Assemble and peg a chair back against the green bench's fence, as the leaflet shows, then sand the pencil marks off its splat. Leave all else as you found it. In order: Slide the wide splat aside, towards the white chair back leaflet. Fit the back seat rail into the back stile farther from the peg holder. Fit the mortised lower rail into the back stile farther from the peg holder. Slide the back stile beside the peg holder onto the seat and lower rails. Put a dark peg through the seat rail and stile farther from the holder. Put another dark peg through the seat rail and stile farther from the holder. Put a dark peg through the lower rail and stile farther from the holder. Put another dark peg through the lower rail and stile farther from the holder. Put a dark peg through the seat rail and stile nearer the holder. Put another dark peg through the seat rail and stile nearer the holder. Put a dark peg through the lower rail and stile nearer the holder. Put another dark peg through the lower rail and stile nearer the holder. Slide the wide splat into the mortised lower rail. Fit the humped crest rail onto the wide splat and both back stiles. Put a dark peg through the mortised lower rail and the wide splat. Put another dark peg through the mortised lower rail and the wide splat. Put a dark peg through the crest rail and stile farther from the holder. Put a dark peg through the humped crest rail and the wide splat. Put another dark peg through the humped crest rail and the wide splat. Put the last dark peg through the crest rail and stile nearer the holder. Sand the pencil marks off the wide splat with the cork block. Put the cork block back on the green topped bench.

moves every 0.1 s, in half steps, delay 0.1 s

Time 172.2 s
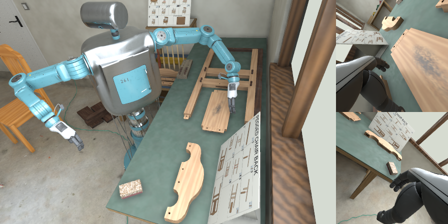C540 R360677417500600500582500443064t515507624i521586625m505586625e290624480 L567702490519598493529502596096t516518619i521385617m504384617e539627574

L428496397493504515500
L428498397492502513500m500495499e506536435
L428498397492502513500e503532432
L428498397494504512500
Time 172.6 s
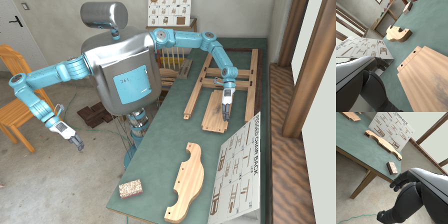C540 R360677417500600500582500443064t515507624i521586625m505586625e290623480 L552700469509599488531509595096t516526615i521380615m504379616e540634563

L428498397494504512500
L428496397491502511500
L430498400492502513500
L435500407494502512500
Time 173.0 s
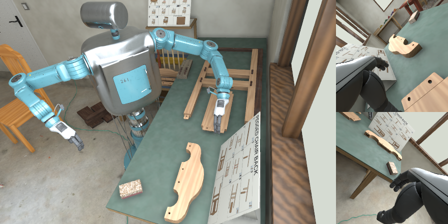C540 R360677417500600500582500443064t515507624i521586625m505586625e290623480 L536700447500599483532516593096t515527614i521380615m504378616e539642547

L448510426494502509500
L464520449495502506500
L481516477
hold
